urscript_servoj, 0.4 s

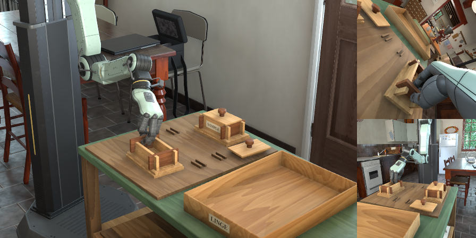R joints 15 6 107 -19 -76 -1, 576 -198 78, -9 -29 -95, 93 -36 2, 4, tips 19 43 149, 31 65 151, 9 66 150, -14 52 67. Torso joints 668. Base. Camera 1750 -1532 913, -56 73 -39, 79 61 0
servoj([0.2577, 0.1058, 1.8660, -0.3248, -1.3220, -0.0166])
rq_move(246)
set_thumb([0.019, 0.043, 0.149])
set_index([0.031, 0.065, 0.151])
set_middle([0.009, 0.066, 0.150])
set_ring([-0.014, 0.052, 0.067])
set_torso([0.668])
set_base([0.000, 0.000, 0.0000])

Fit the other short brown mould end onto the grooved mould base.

servoj([0.2557, 0.0922, 1.8466, -0.3326, -1.2804, -0.0013])
rq_move(255)
set_thumb([0.026, 0.068, 0.140])
set_index([0.027, 0.047, 0.143])
set_middle([0.007, 0.054, 0.144])
set_ring([-0.014, 0.052, 0.068])
set_base([0.000, 0.000, -0.0001])
